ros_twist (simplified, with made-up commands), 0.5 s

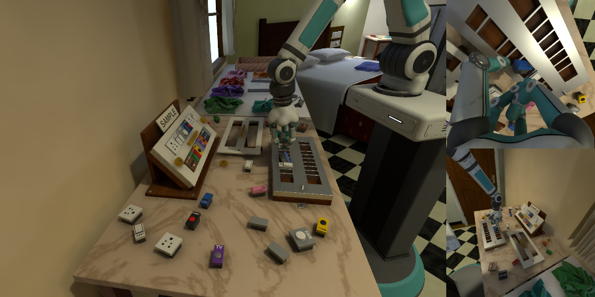R 465 20 885, -11 3 -99, 41 91 -2, 31, tips 0 -43 146, -20 7 91, 8 11 146, -8 11 147, 14 4 117. Base. Camera 779 683 1294, -13 -85 -51, -98 17 -5

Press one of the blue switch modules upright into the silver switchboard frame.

twist: {linear: {x: -0.008, y: 0.005, z: 0.001}, angular: {x: 0.14, y: 0.10, z: 1.49}}
gripper: {position: 0.031}
thumb: {thumb_x: 0.000, thumb_y: 0.000, thumb_z: 0.000}
index: {index_x: 0.000, index_y: 0.000, index_z: 0.000}
middle: {middle_x: 0.000, middle_y: 0.000, middle_z: 0.000}
ring: {ring_x: 0.000, ring_y: 0.000, ring_z: 0.000}
little: {little_x: 0.000, little_y: 0.000, little_z: 0.000}
cmd_vel: {linear: {x: 0.000, y: 0.000}, angular: {z: 0.000}}
